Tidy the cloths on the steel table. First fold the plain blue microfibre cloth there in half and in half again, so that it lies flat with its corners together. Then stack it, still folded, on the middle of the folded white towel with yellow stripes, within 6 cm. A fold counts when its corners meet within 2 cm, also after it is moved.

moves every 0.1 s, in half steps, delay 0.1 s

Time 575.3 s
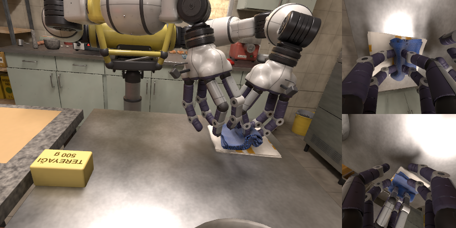C525 R536569393528594482454530584059t529458735i529542734m471542734r471458734e403501452 L574580409480598498402480493009t529515734i529480733m471482734r471517734e618495524

R411466515515512508500 L472476503501500484500
R413474523515514508500 L472474503501500484500
R413476528515514508500 L471474506502502483500
R413482532515512508500 L471474506502502483500e462460484
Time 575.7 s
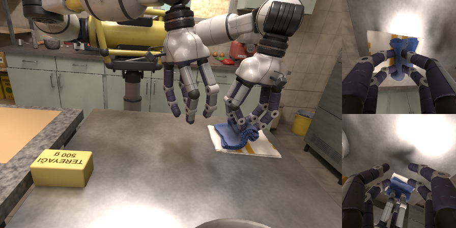C525 R519562395524596487461522590060t529458735i529543734m471543734r471458734e388496448 L569576409490600499401490493009t529515733i529480733m471481734r471517733e613489522

R414488534516512509500 L471476504502500483500
R420492533516512509500 L471480504502500483500
R433494528515512508500e459488499 L473484505502500483500
R449496523514510509500 L478488505503500485500
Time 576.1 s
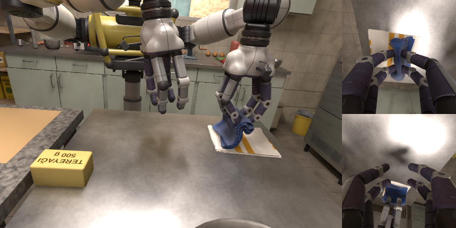C525 R498558404518598494471511595060t529458735i529543734m471543734r471458734e372493446 L563570410504600500400504493010t529514733i529479734m471481735r471516733e605481519

R462496518513508507500 L482490505502500487500
R481500510510506506500 L490494503501500493500
R494502501505502504500
L500500500r500463481
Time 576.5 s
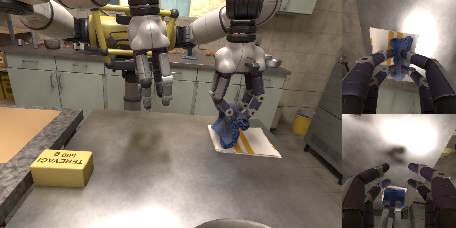C525 R489557408515599500478503597060t529458735i529543734m471543734r471458734e367491446 L559568411513599501401513493009t529514733i529479734m471480735r471515732e600478516

hold
L497500499501502497500
R500500500
hold
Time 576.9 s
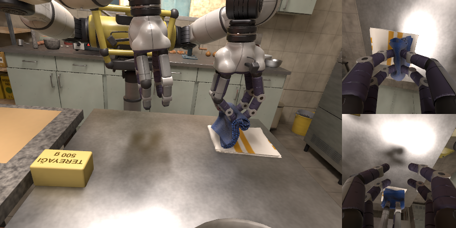C525 R489557408514599501478502597060t529458735i529543734m471543734r471458734e368491446 L559568411514599501401514493009t529514733i529479734m471480735r471515732e599478516

hold
hold
hold
L496494500
L489490501
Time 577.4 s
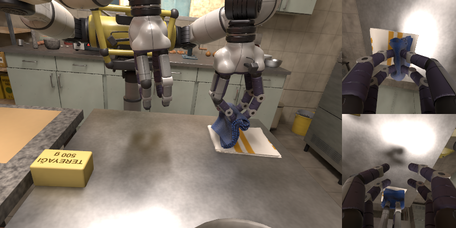C525 R490557408514599501478502597060t529458735i529543734m471543734r471458734e368491446 L559568411514599501401514493009t529514733i529479734m471480735r471515732e599478516

L484492499
L484496499
hold
L497500499
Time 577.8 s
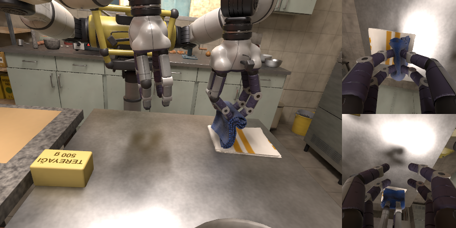C525 R490557407514599501478502597060t529458735i529543734m471543734r471458734e368491446 L556567411514599501401514493009t529514733i529479734m471480735r471515732e598477515

L500500500
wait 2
L496498502
L490498503
L484498504
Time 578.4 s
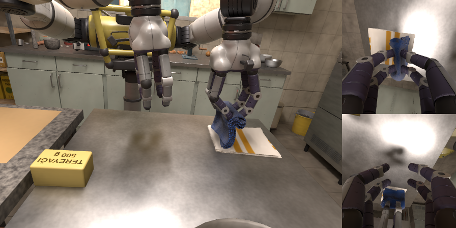C525 R490557408514599501478502597060t529458735i529543734m471543734r471458734e368491446 L556567411514599501401514493009t529514733i529479734m471480735r471515732e597477515

L482500505
L488500502
hold
hold
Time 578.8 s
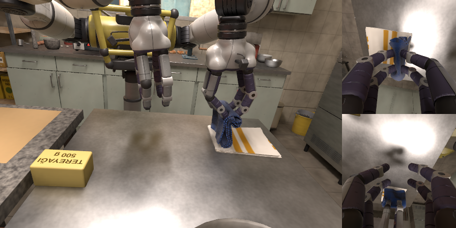C525 R490557408514599501478502597060t529458735i529543734m471543734r471458734e368491446 L552566412514599501401514493009t529514733i529479734m471480735r471515732e596476515

hold
hold
hold
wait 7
L510502502
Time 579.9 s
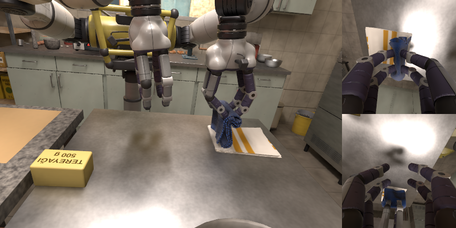C525 R490557408514599501478502597060t529458735i529543734m471543734r471458734e368491446 L552566412514599501401514493009t529514733i529479734m471480735r471515732e596476515

L517504502
L521510500
L521516500
L525524500500500504500
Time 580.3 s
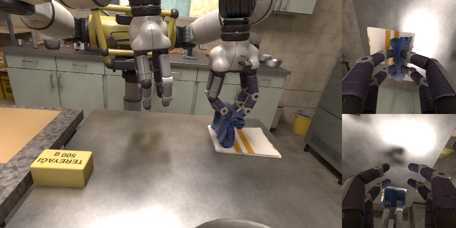C525 R490557408514599501478502597060t529458735i529543734m471543734r471458734e368491446 L556568412514599501401514493009t529514733i529479734m471480735r471515732e598477515

L528528501499500512500
L533532503499500516500
L535534502499500519500e549528524
L530530500498500517500
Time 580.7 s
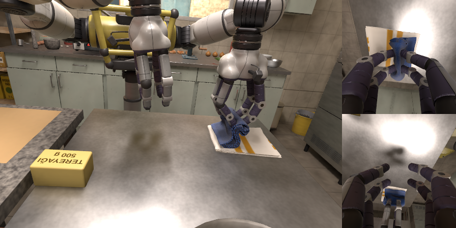C525 R490557408514599501478503597060t529458735i529543734m471543734r471458734e368491446 L562574413505600501400505493009t529514733i529479734m471480735r471516733e605482518

L525524500499500516500
L517518502498500513500
L512512501498498510500
hold
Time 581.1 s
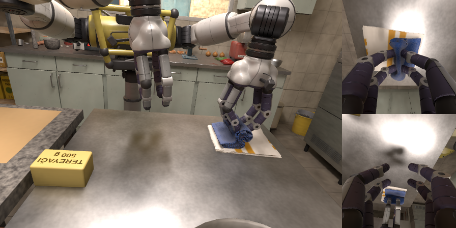C525 R490558407514599501478503597060t529458735i529543734m471543734r471458734e368491446 L566579413495600500400495493009t529515733i529480734m471481734r471516733e613488522

hold
hold
hold
L507500501499500507500
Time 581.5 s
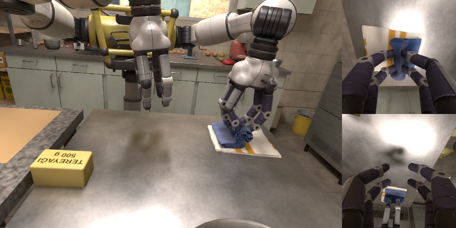C525 R490557408514599501478502597060t529458735i529543734m471543734r471458734e368491446 L566580413493600500400493493009t529515733i529480733m471481734r471516733e614489523

L514500501498500513500
L519502501499500514500
L516502501499500514500
L509500500501500511500
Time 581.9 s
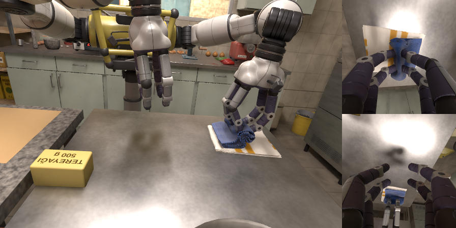C525 R490557408514599501477503597060t529458735i529543734m471543734r471458734e368491446 L569580413486599499401486493009t529515733i529480733m471481734r471517733e618491525

L503500501500500504500
hold
hold
hold
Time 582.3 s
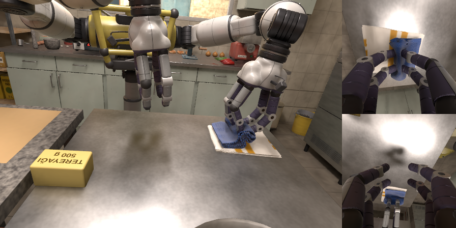C525 R489557407514599501478502597060t529458735i529543734m471543734r471458734e368491446 L569580413483598498402482493009t529515734i529480733m471482734r471517733e620493527

hold
hold
L504500500501508502500
L509502500501516502500
L511502499500518500500
